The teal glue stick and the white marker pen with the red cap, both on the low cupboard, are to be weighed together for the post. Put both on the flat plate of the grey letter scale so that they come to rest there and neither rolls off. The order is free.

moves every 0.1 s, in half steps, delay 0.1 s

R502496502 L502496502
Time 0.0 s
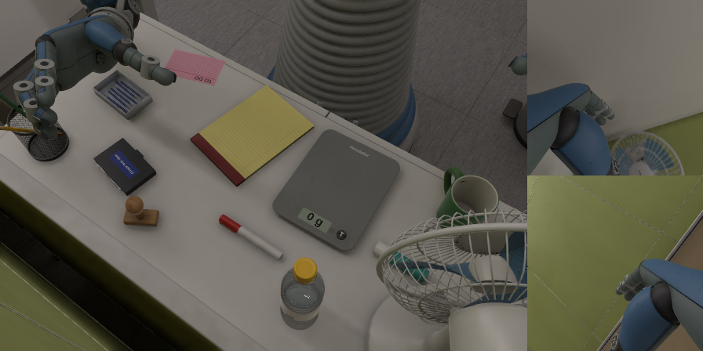C560 R438640369560484422422469446153t526483696i537667699m507668700r478668694e386573465 L605635354435496424427477564153t526517696i537333699m507332700r478331694e659538431

Ri499500500m500497500
Ri496500500m500469498r500484502
Ri493500499m501431477r500434490
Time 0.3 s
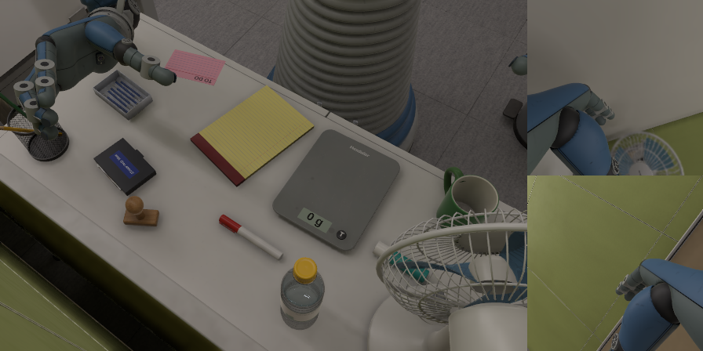C560 R438640369560484422422469446153t526483696i536667698m507665700r478668694e386573465 L605635354435496424427477564153t526517696i537333699m507332700r478331694e659538431

Ri492500499m503415440r502407454 L501498504
Ri494501499m503440434r504423417
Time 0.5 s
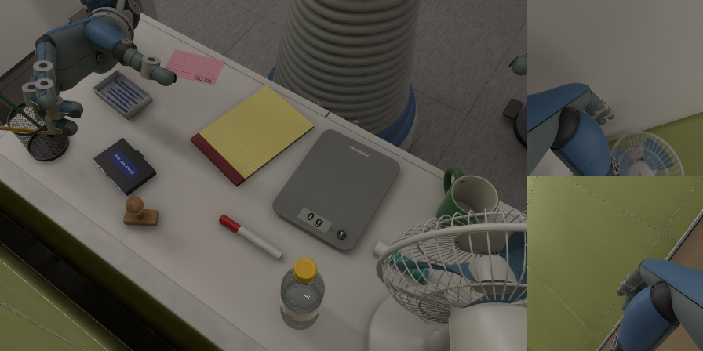C560 R438640369560485422422469446130t526483696i531666698m507612685r478619690e387573465 L605635354435496424427477564153t526517696i537333699m507332700r478331694e659538431

R501494504m503476454r504466428
Ri499500500m501494482
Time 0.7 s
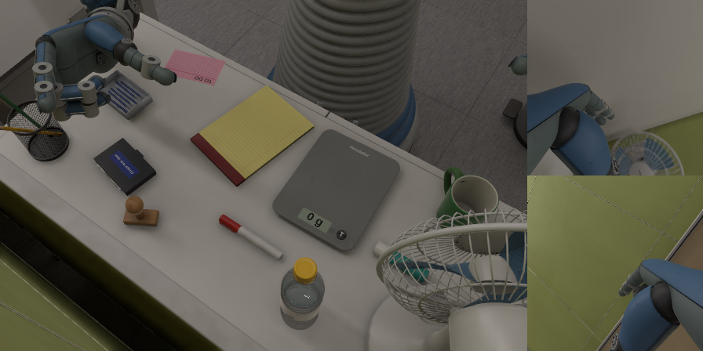C560 R438640369560485422422469446111t526483696i527668697m510572635r481565628e386573465 L605635354435496424427477564153t526517696i537333699m507332700r478331694e659538431

Rm500498490r500500490
R502496502t500501500i500499500m500500493
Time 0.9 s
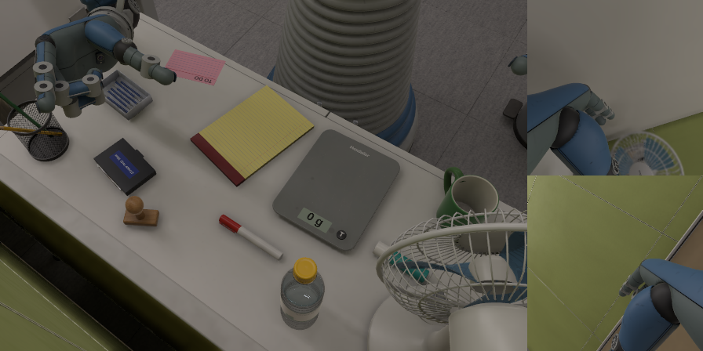C560 R438640369560485422422469446110t526482696i527668697m511570626r482565608e386573465 L605635354435496424427477564153t526517696i537333699m507332700r478331694e659538431

R508500499503500504500t500509502i499491503r500500499
R518506495509500507500t500514502i499486502
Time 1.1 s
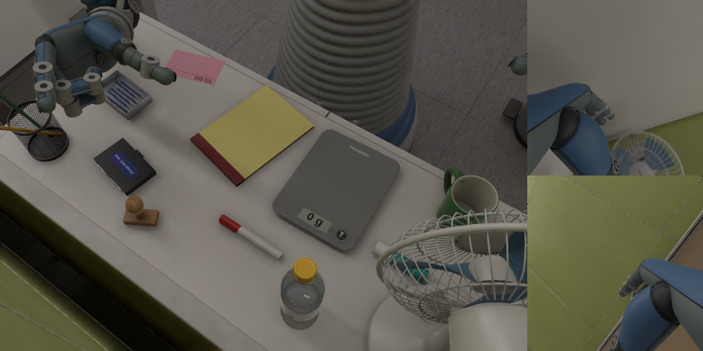C560 R438640369560485422422469446109t527483696i527666698m510570620r481564607e386573465 L605635354435496424427477564153t526517696i537333699m507332700r478331694e659538431

R529512488518498512500t500514501i500482501
R536516485527498516500t500508500i500488500
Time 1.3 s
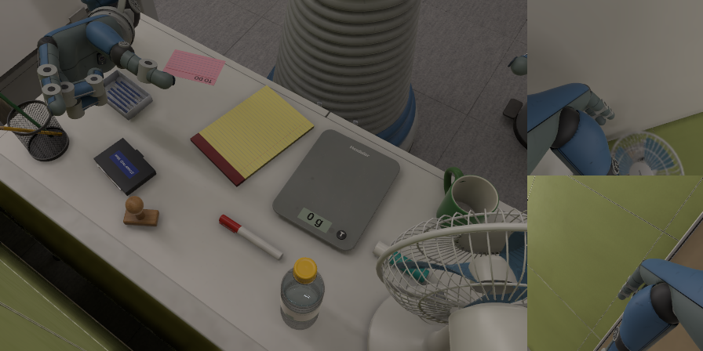C560 R440641368560488421422469445094t527492698i526654700m511570620r482565607e386572465 L605635354435496424427477564153t526517696i537333699m507332700r478331694e659538431

R544520480533498519500i500489500
R547524479537498521500i500487500
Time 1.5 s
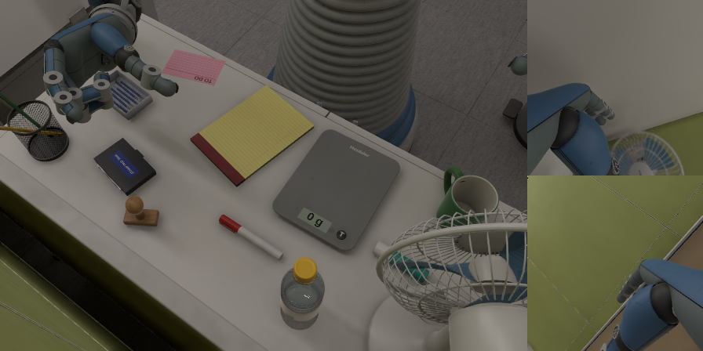C560 R443643366561497421424470442083t527499701i526647700m511570620r482565607e385571467 L605635354435496424427477564153t526517696i537333699m507332700r478331694e659538431

R551526476537498521500t500503498i500488500
R553526474537496521500t500510500i500489500
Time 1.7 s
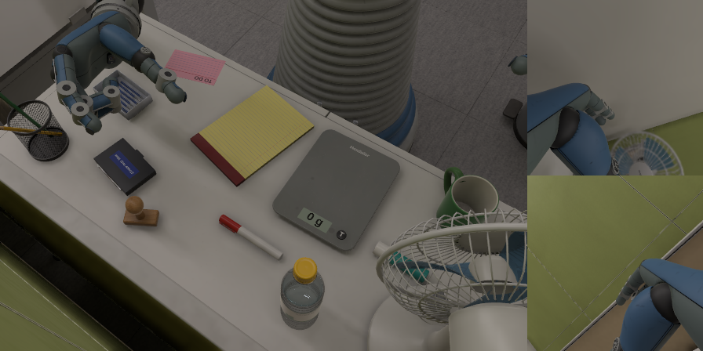C560 R447646364561509421426472439079t527498698i527637700m511570620r482565607e383569471 L605635354435496424427477564153t526517696i537333699m507332700r478331694e659538431

R555524472538496523500t500512500i500488499
R556524470538496523500t500512500i501488495
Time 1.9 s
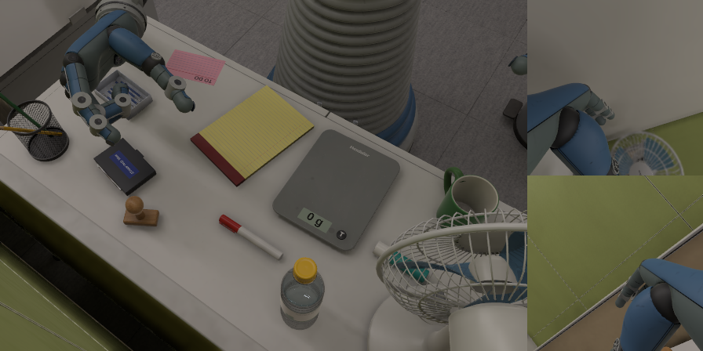C560 R451650362561520424428475436069t527505698i526631700m511570620r482565607e382567474 L605635354435496424427477564153t526517696i537333699m507332700r478331694e659538431

R556524468538496523500t500511500i502488487
R558524465537496521500t500511500i504488480
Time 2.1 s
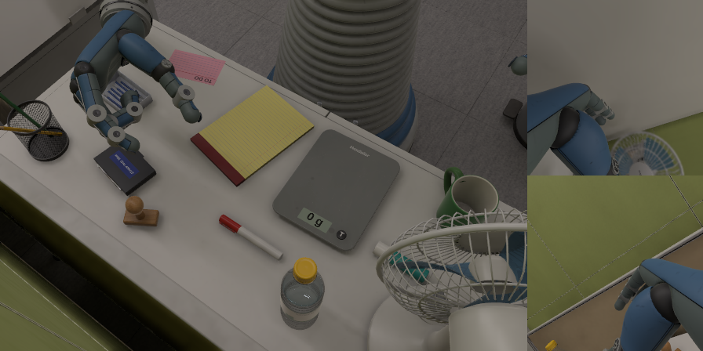C560 R455653359560532427430477432057t527513698i527621696m511570620r482564607e381566476 L605635354435496424427477564153t526517696i537333699m507332700r478331694e659538431

R561528463537496521500t500511500i503490485
R563532461538498523500t500510496i502490493
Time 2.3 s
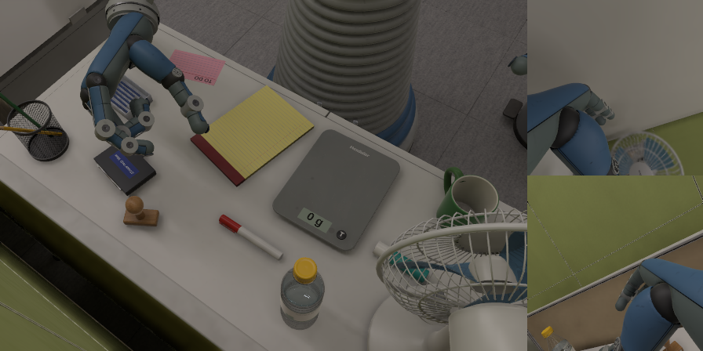C560 R460656356559543432432481429046t527520698i530612682m511570620r482564607e382564474 L605635354435496424427477564153t526517696i537333699m507332700r478331694e659538431

R567544460538498523500t501510490i500497499
R567556458538498523500t502511484i500495500e572452368
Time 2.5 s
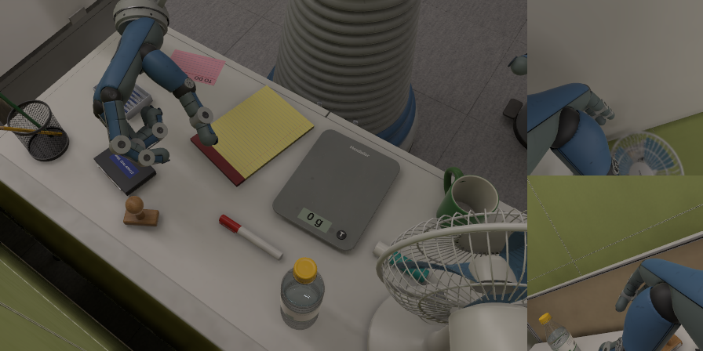C560 R465660353556554437433485427036t527527696i531607679m511570620r482564607e384562469 L605635354435496424427477564153t526517696i537333699m507332700r478331694e659538431

R567570460538498523500t502511482e589458358
R563582463535498521500t501511488e602466356
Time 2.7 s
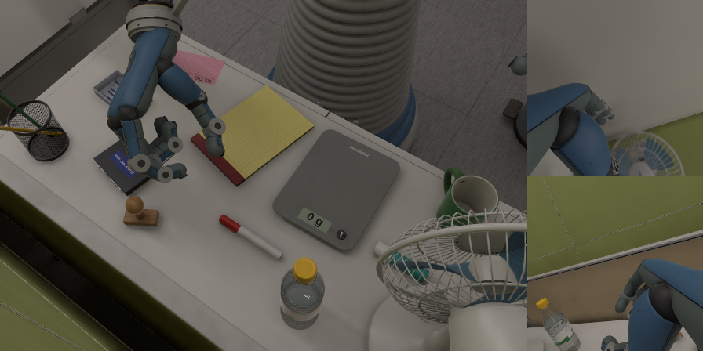C560 R470666349554563444435489425027t529535685i531605679m511570620r482564607e389558459 L605635354435496424427477564153t526517696i537333699m507332700r478331694e659538431

R562592467531498520500t500509494i500499500
R556600470529498518500t500500502
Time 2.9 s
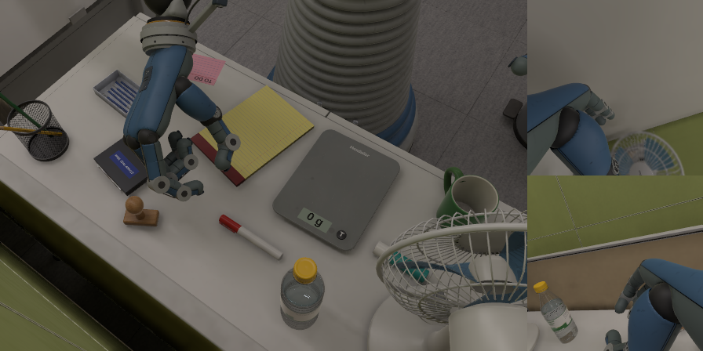C560 R475674346550572452436494424019t529542677i531604679m511570620r482564607e396555448 L605635354435496424427477564153t526517696i537333699m507332700r478331694e658538431

R551600472523498517500t500499503i501494498m500500497r500500497
R543598478518498514500t500503499i500500499m500499500r500500499
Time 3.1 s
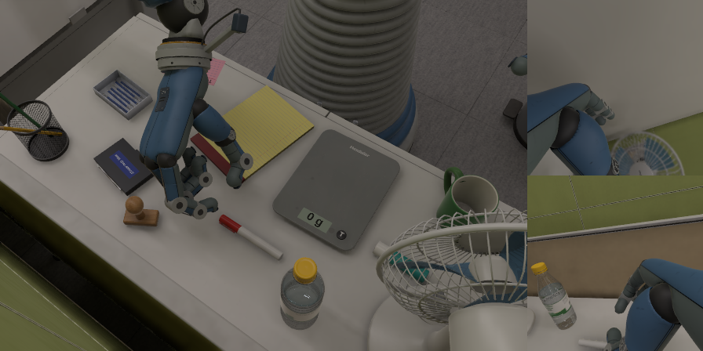C560 R480683344547577458437497423019t529542678i531604679m511570620r482565607e405554437 L605635354435496424427477564153t526517696i537333699m507332700r478331694e658538431

R534586483514500510500i500501500m500500501r500500501
R523570489
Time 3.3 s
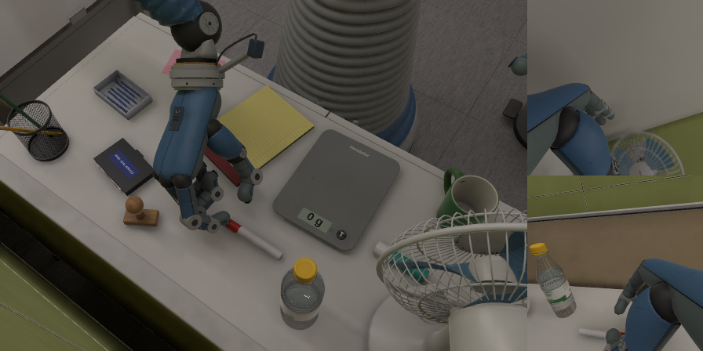C560 R484692342545581463437499422016t529544677i532602678m511570619r482564605e413555429 L605635354435496424427477564153t526517696i537333699m507332700r478331694e658538431

R511544494r500500501
hold
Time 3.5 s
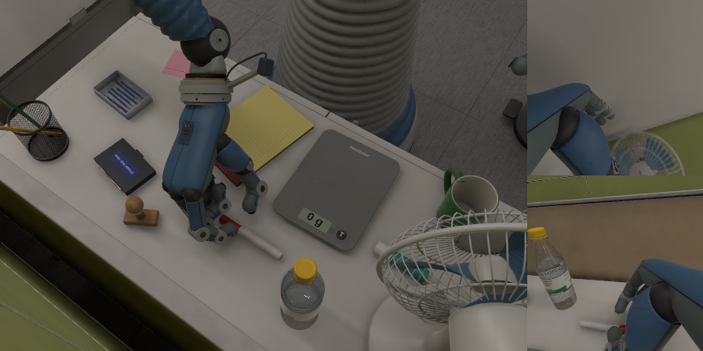C560 R486698341544583465437500422015t529546676i531604678m511570620r482565607e419558424 L605635354435496424427477564153t526517696i537333699m507332700r478331694e658538431

R501504504
hold
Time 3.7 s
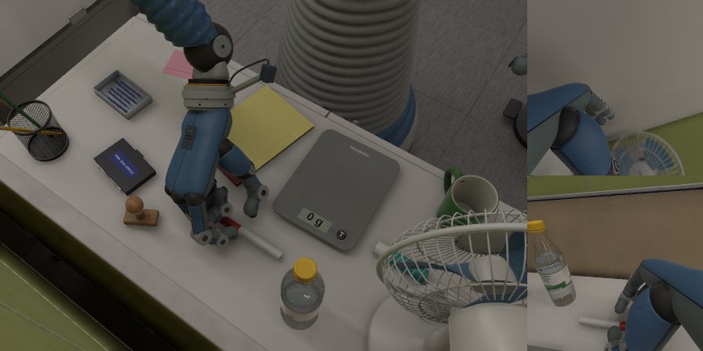C560 R486700340544583465437500422014t529546676i531604678m511570620r482564607e421560422 L605635354435496424427477564153t526517696i537333699m507332700r478331694e658538431

hold
hold
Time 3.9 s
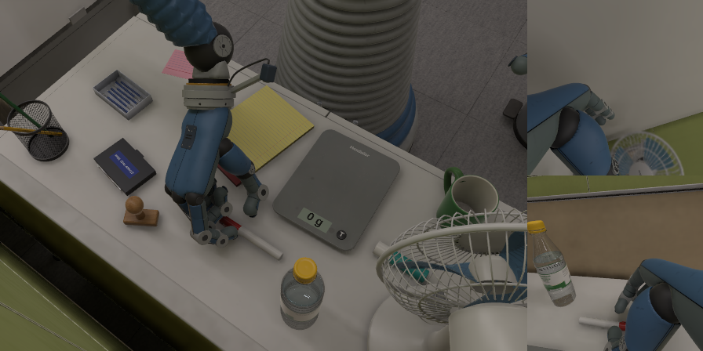C560 R486700341543583464437500422014t529546676i531604678m511570620r482564607e421560422 L605635354435496424427477564153t526517696i537333699m507332700r478331694e658538431

hold
R500496502
R500494502
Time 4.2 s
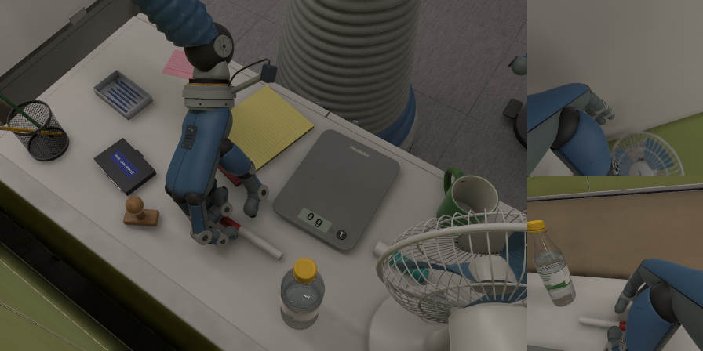C560 R486700341543583465437500423014t529546676i531604678m511570620r482564607e421560422 L605635354435496424427477564153t526517696i537333699m507332700r478331694e658538431

R501492504
R501492504
hold
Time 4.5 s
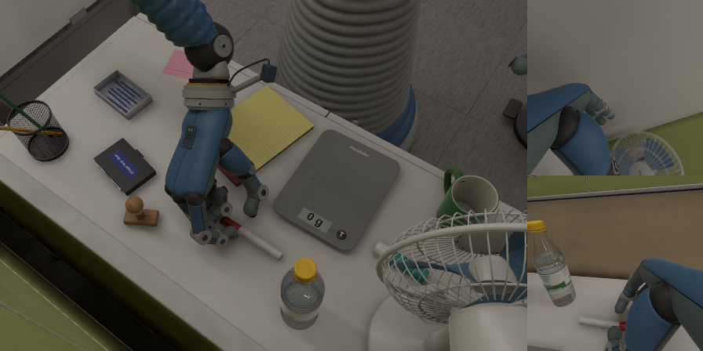C560 R486700341543583464437500423014t529546676i531604678m511570620r482564607e421560422 L605635354435496424427477564153t526517696i537333699m507332700r478331694e658538431

hold
hold
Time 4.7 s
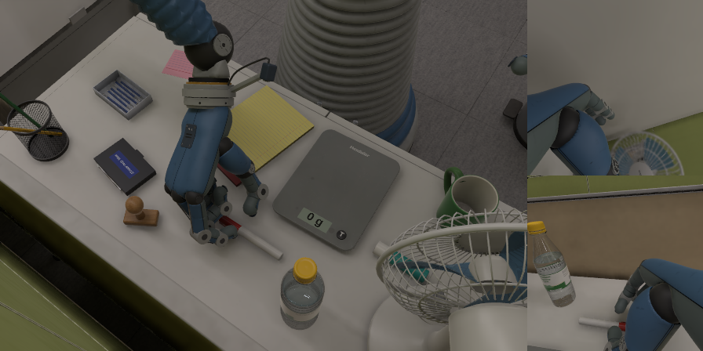C560 R485700341543583464437500423014t529546676i531604678m511570620r482564607e421559422 L605635354435496424427477564153t526517696i537333699m507332700r478331694e658538431

R503506495500498500500
R505516491
R505526491
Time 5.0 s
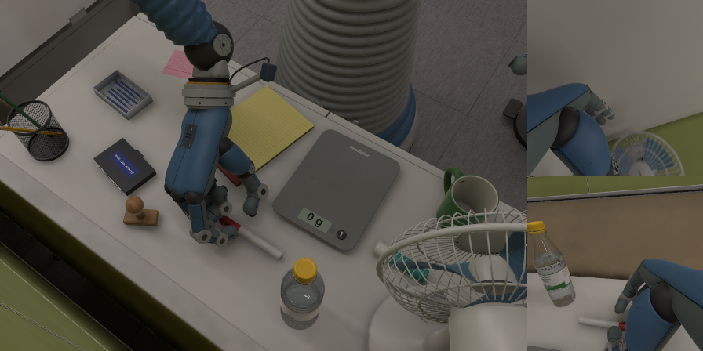C560 R485700341543583465437500422014t529546676i531604678m511570620r482564607e421559422 L605635354435496424427477564153t526517696i537333699m507332700r478331694e658538431

R503526493
R502522500
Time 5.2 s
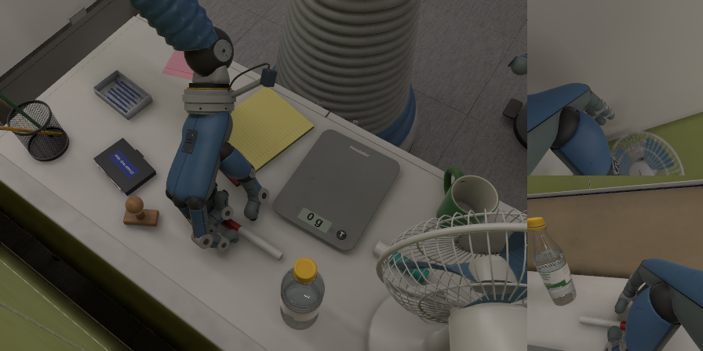C560 R486702339544583465437500422014t529546676i531604678m511570620r482564607e422561421 L605635354435496424427477564153t526517696i537333699m507332700r478331694e658538431

R502514502
hold
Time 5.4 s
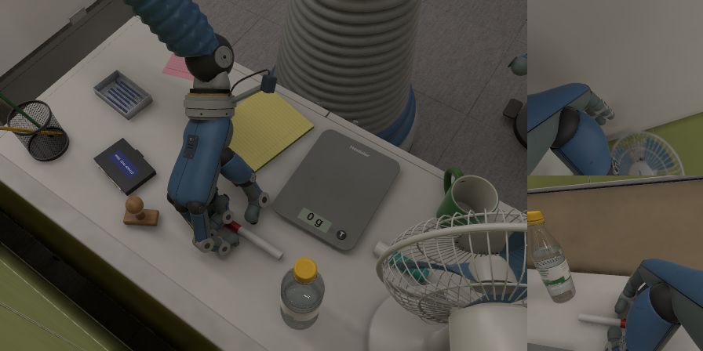C560 R486705339544583465438500422014t529546676i531604678m511570620r482564607e423563421 L605635354435496424427477564153t526517696i537333699m507332700r478331694e658538431

hold
hold
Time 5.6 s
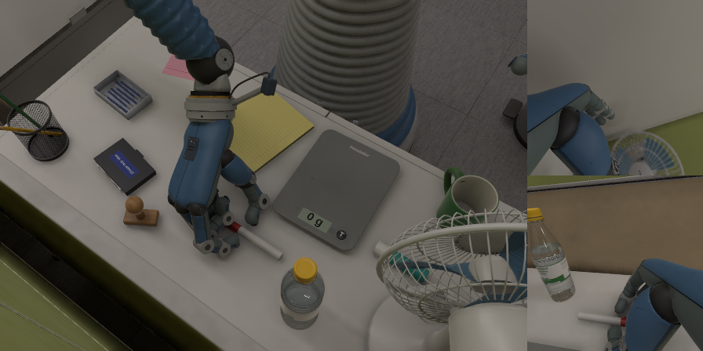C560 R486706339544583465438500422014t529546676i531604678m511570620r482564607e424564421 L605635354435496424427477564153t526517696i537333699m507332700r478331694e658538431

hold
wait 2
R502496502
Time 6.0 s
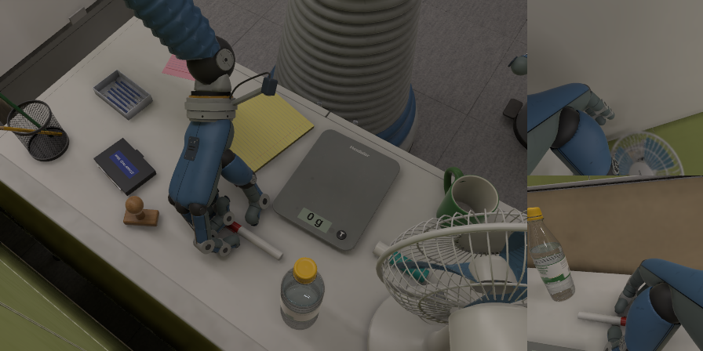C560 R486706339544583465437500422014t529546676i531604678m511570620r482564607e424564420 L605635354435496424427477564153t526517696i537333699m507332700r478331694e658538431

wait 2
Rt500504500i500495500
hold
Rt500504500i500495500
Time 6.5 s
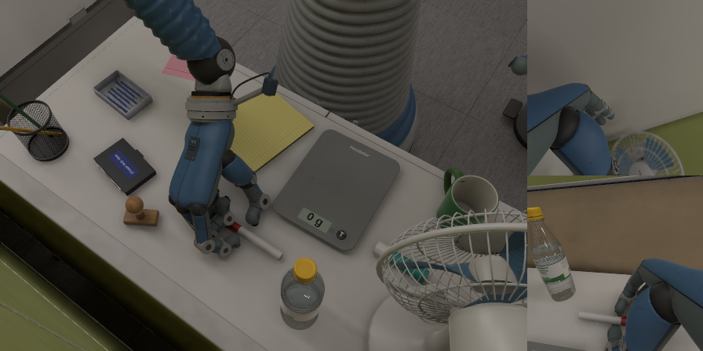C560 R486706339544583465437500422013t529547676i531603678m511570620r482564607e424564420 L605635354435496424427477564153t526517696i537333699m507332700r478331694e658538431

Rt500503500i500495500
Ri500495500
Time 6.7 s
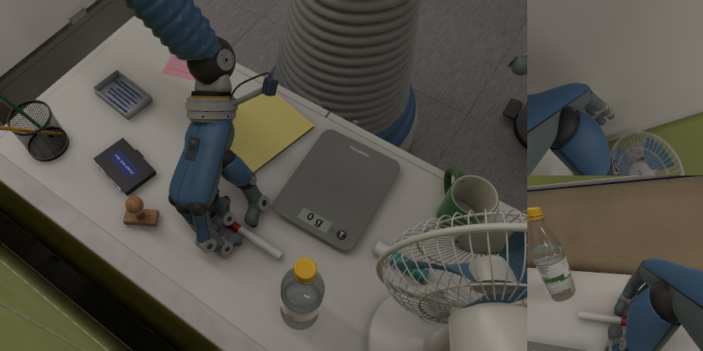C560 R486706339544583465437500422008t529550676i532599678m511570620r482564607e424564420 L605635354435496424427477564153t526517696i537333699m507332700r478331694e658538431

Rt501502500i501495500
Rt500503500i500495500
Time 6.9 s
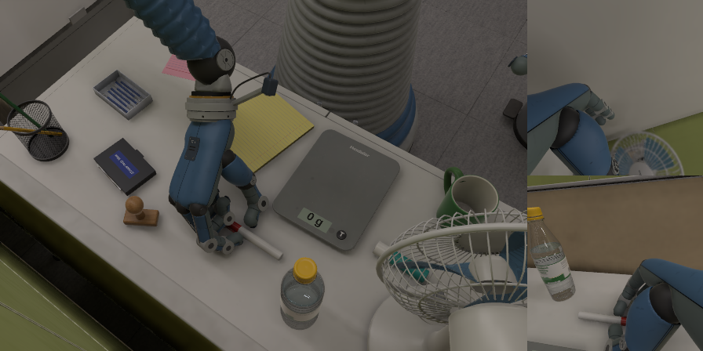C560 R486706339544583465437500422005t529552676i532596679m511570620r482564607e424564420 L605635354435496424427477564153t526517696i537333699m507332700r478331694e658538431

Rt500504500i501495500
Rt500504500i501495500
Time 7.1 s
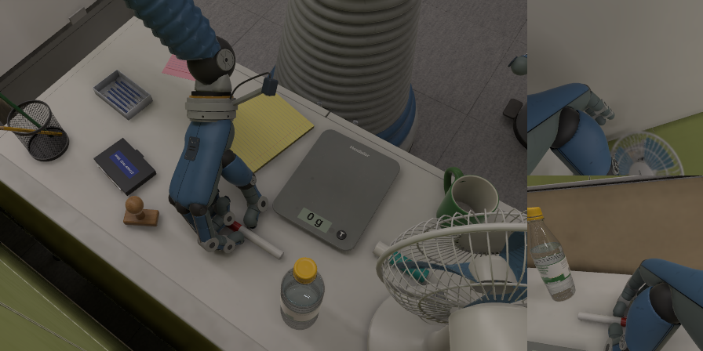C560 R486706339544583465437500422003t530553676i533593679m511570620r482564607e424564420 L605635354435496424427477564153t526517696i537333699m507332700r478331694e658538431

Rt500504500i500501500
Rt500501499i500498499m500500499r500500499
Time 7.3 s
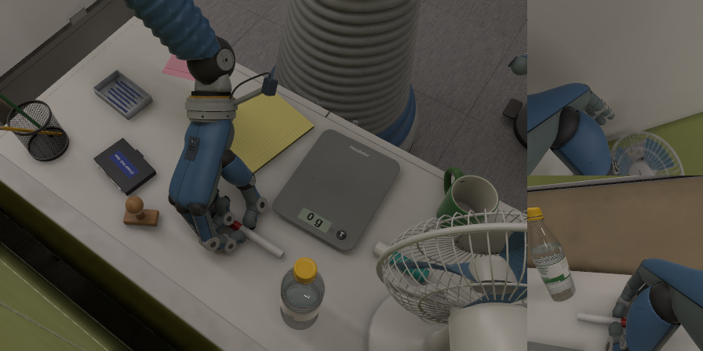C560 R486706339544583465437500422000t529555676i533591679m511570620r482564607e424564420 L605635354435496424427477564153t526517696i537333699m507332700r478331694e658538431

Rt501503498i501495497m500500496r500501496
Rt501505497i502491496m500499495r500500495
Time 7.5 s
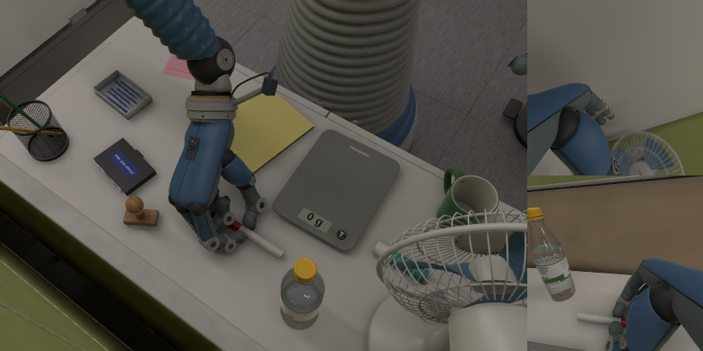C560 R486706339544583465437500422000t530556676i533592679m511570620r482564607e424564420 L605635354435496424427477564153t526517696i537333699m507332700r478331694e658538431

Rt501506497m500499495r500500495
R502488502t501508497i501493497m500500495r500500495
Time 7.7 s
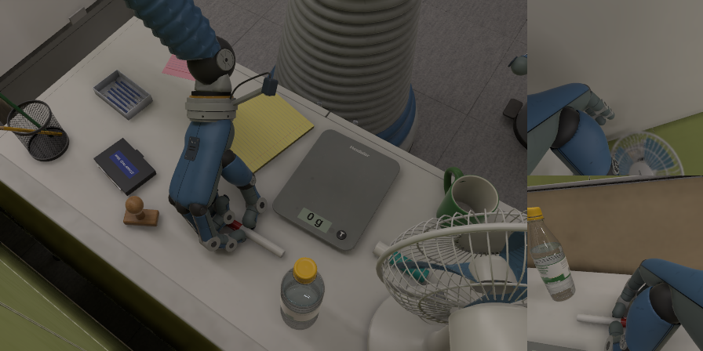C560 R486706339544583465437500422000t530556676i534589678m511570616r482565603e424564420 L605635354435496424427477564153t526517696i537333699m507332700r478331694e658538431

R502472502m500500495r500500495
R513456508m500500495r500501496e494478503
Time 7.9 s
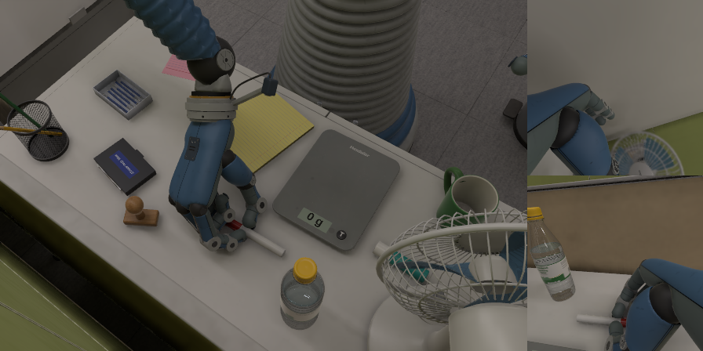C560 R486706339544583465437500422000t530556675i534589678m511569613r482565600e424564420 L605635354435496424427477564153t526517696i537333699m507332700r478331694e658538431

R531442522i501493497m500500495r500501496
R560442538500498500500m500500495r500501496
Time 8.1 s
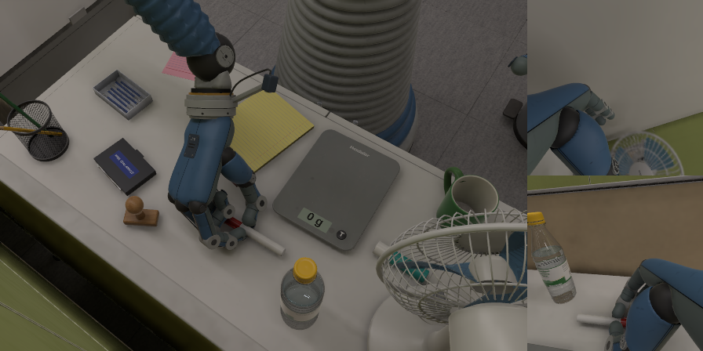C560 R487703339544583465437500422000t530556676i534589678m511570610r482565597e423562421 L605635354435496424427477564153t526517696i537333699m507332700r478331694e658538431

R587450554m500500495r500501496
R604464566
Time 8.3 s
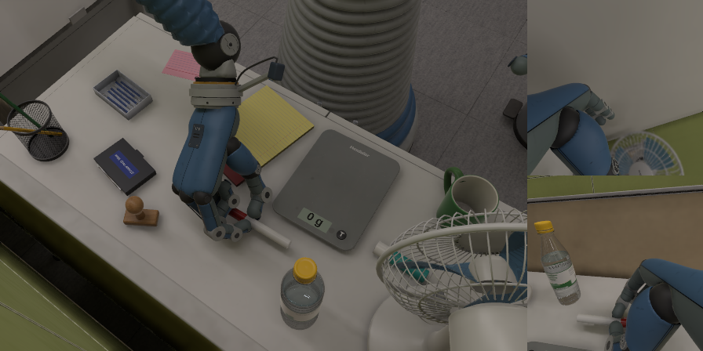C560 R490698342544583465437500422000t530556676i534589678m511570606r482566594e423559421 L605635354435496424427477565153t526517696i537333699m507332700r478331694e658538431

R614474574500498500500m500501497r500502497
R615480580500496500500
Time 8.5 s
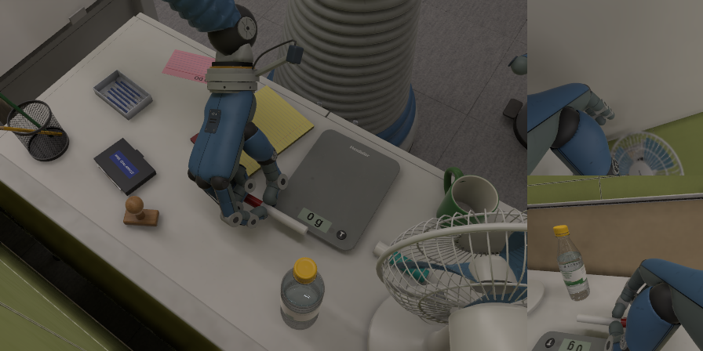C560 R498695347544583465438500422000t530556676i534589678m511570604r482567592e426557419 L605635354435496424427477564153t526517696i537333699m507332700r478331694e659538431

R614484587m500502498e564522465
R612488589
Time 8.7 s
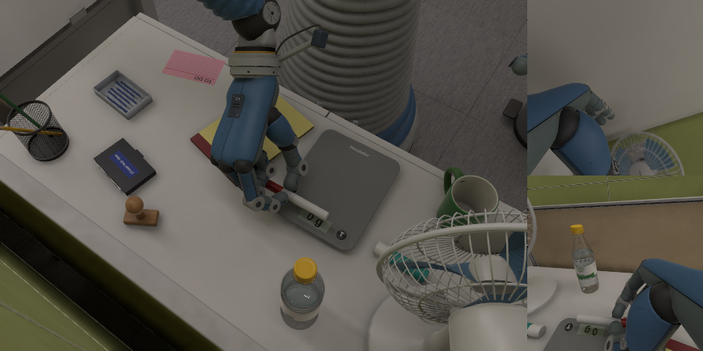C560 R508693353543583465438499422000t530556676i534589678m511571602r482568590e431558416 L605635354435496424427477564153t526517696i537333699m507332700r478331694e658538431

R610492589
R603500584
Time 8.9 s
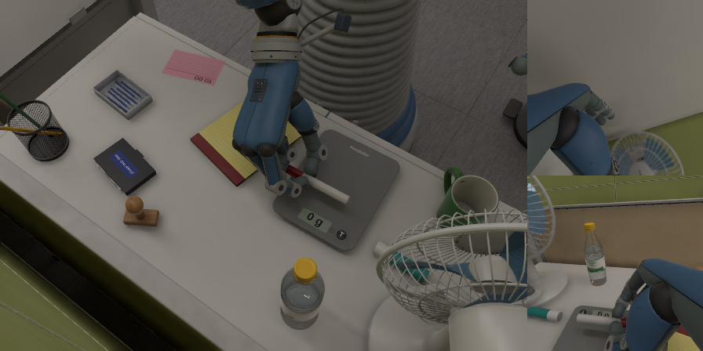C560 R517692360543583465438499421000t530556676i534589678m511572601r482568590e436559413 L605635354435496424427477564153t526517696i537333699m507332700r478331694e658538431

R590516574
R567530555
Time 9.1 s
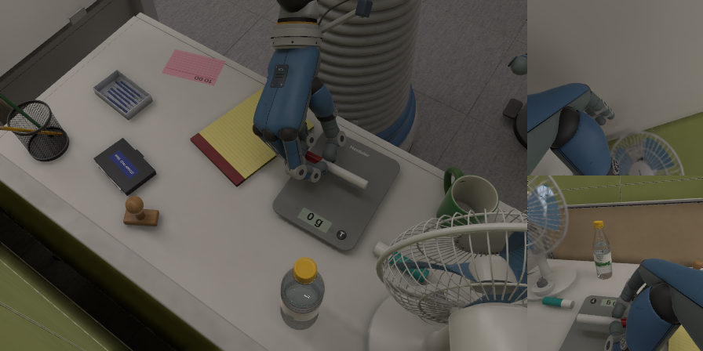C560 R525692367543583465438499421000t530556676i534589678m511572601r482568590e443562410 L605635354435496424427477564153t526517696i537333699m507332700r478331694e658538431

R541540532
R518536516
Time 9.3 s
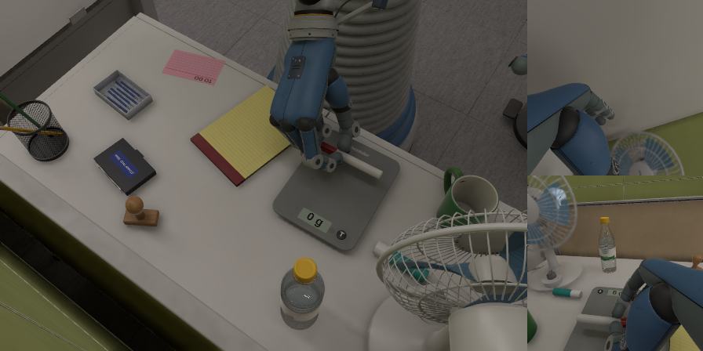C560 R532694372543583465438499421000t530556676i534589678m511572601r482568590e450566407 L605635354435496424427477564153t526517696i537333699m507332700r478331694e658538431

hold
hold
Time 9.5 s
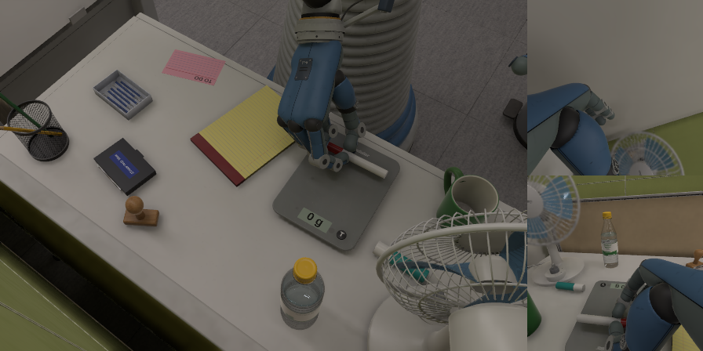C560 R534698374544583465438499421000t530556676i534589678m511572601r482568590e453570407 L605635354435496424427477564153t526517696i537333699m507332700r478331694e658538431

R501498504
R503498504500498500500
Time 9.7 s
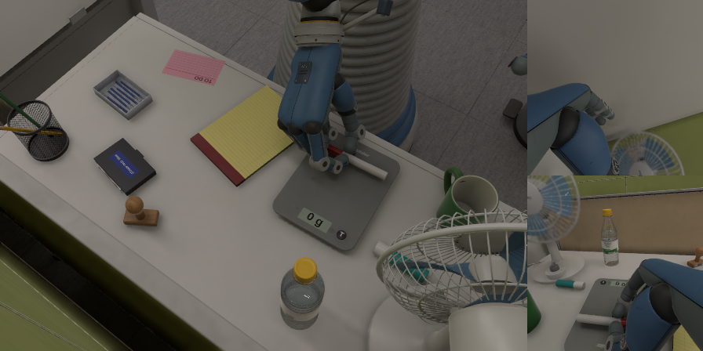C560 R534699374544583465439500421000t530556676i534589678m511572601r482568590e453571407 L605635354435496424427477564153t526517696i537333699m507332700r478331694e658538431

R502498502
hold
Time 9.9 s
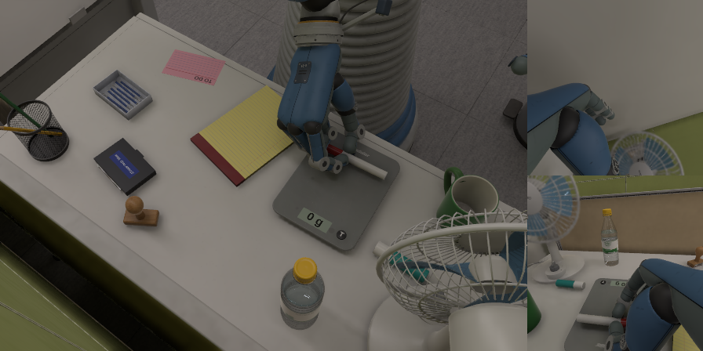C560 R534699374544583466439500421000t530556676i534589678m511572601r482568590e452570407 L605635354435496424427477564153t526517696i537333699m507332700r478331694e658538431

hold
R500504502
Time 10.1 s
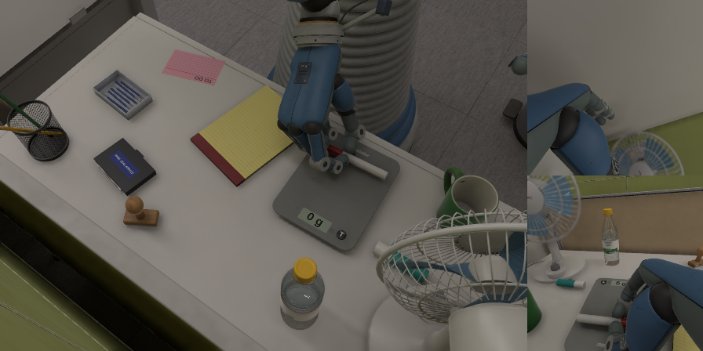C560 R534699374544583466439500420000t530556676i534589678m511572601r482568590e452570407 L605635354435496424427477564153t526517696i537333699m507332700r478331694e658538431

R500510502
R501514504
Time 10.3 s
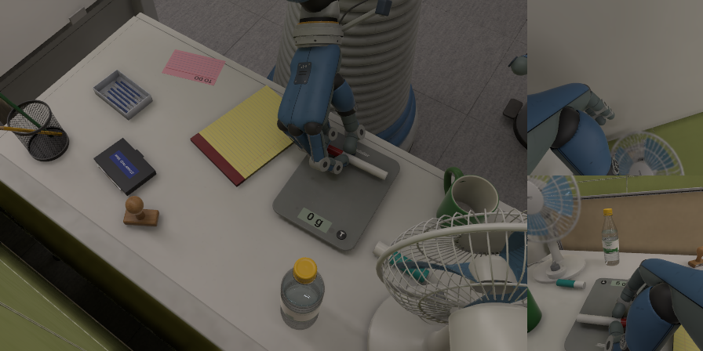C560 R534699374544583466439500420000t530556676i534589678m511572601r482568590e452570407 L605635354435496424427477564153t526517696i537333699m507332700r478331694e658538431

R502512502
hold
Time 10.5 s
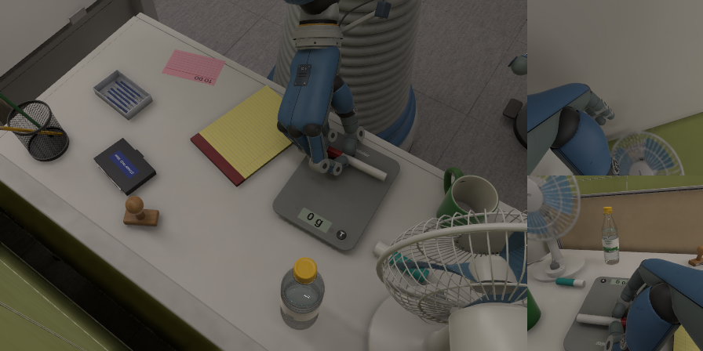C560 R534701374544583466439500420000t530556676i534589678m511572601r482568590e453572407 L605635354435496424427477564153t526517696i537333699m507332700r478331694e658538431

hold
R500498502
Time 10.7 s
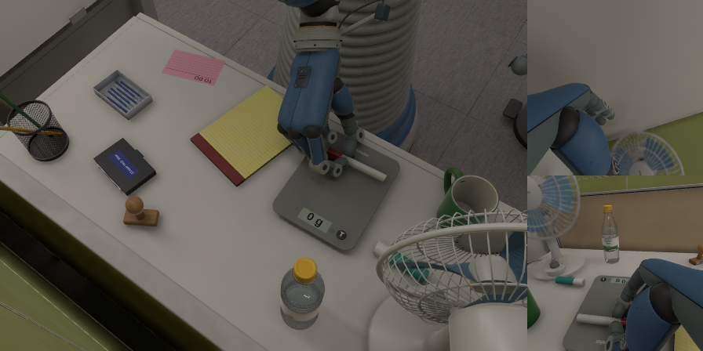C560 R534702374545583466439500420000t530556676i534589678m511572601r482568590e453572407 L605635354435496424427477564153t526517696i537333699m507332700r478331694e658538431

hold
hold
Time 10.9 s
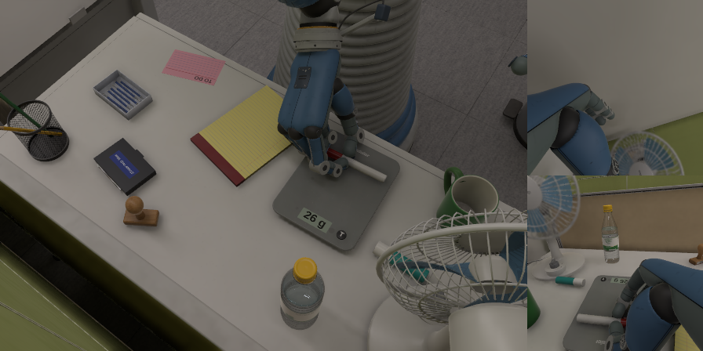C560 R534702374545583466439500420000t530556676i534589678m511572601r482568590e453572407 L605635354435496424427477564153t526517696i537333699m507332700r478331694e658538431

hold
hold
